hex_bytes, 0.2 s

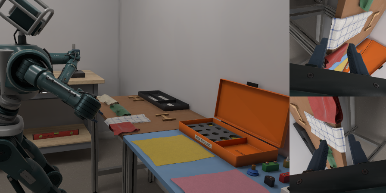R -233 455 1458, 59 62 51, -56 77 -30, 39. L -302 452 1614, 80 60 8, 57 -79 24, 39. Base. Camera 526, 1 23 97, 100 -3 0

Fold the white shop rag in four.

7B886389A9817E6809A4F80979D8A26DB7B98BAA5E800800800
